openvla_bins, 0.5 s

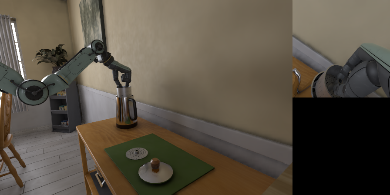R -132 -60 914, 12 96 25, 83 -24 50, 2, tips 19 40 149, 21 70 150, 9 53 78, -14 51 69. Camera 337, -5 -98 -18

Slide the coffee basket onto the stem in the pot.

130 158 134 128 128 128 0 128 128 128 128 128 128 128 128 128 128 128 128
